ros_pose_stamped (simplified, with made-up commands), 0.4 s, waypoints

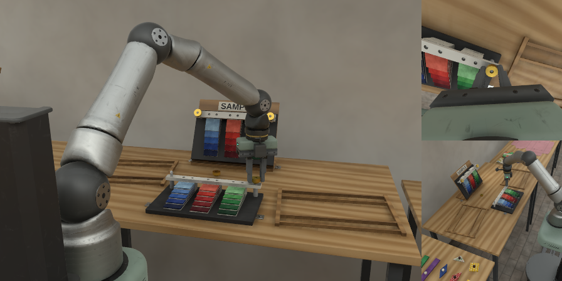R 550 -255 72, 0 0 -100, 42 -91 0, 27. Base. Camera -618 -448 533, 92 26 -28, 27 -96 -1
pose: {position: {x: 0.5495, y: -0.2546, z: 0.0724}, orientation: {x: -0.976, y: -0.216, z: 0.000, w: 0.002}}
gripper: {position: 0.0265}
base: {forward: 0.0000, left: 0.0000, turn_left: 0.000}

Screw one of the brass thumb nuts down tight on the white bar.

pose: {position: {x: 0.5495, y: -0.2545, z: 0.0715}, orientation: {x: -0.970, y: 0.245, z: 0.000, w: 0.001}}
gripper: {position: 0.0185}
base: {forward: 0.0000, left: 0.0002, turn_left: 0.000}
